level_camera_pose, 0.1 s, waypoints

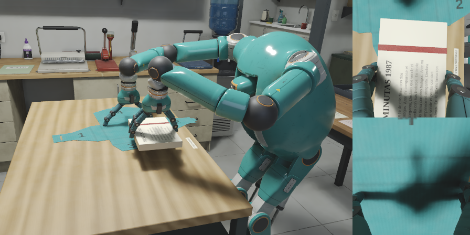R -172 495 1183, -1 100 2, 89 -1 45, 126, tips 0 -98 129, 12 96 132, -12 97 132. L -58 418 947, -9 95 30, 96 0 29, 126, tips 0 76 145, 12 -73 146, -12 -73 146. Base. Camera 1335, 2 36 93, 100 -4 0
R457624546499600502589499545126t500500500i500500500m500500500 L486605487491595530596500529126t500500500i500500500m500500500 B500500500

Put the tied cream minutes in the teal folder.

R461625545492599507571500571126t500502502i500501500m500501500 L487604486491595530596500529118t500467508i500524505m500524506
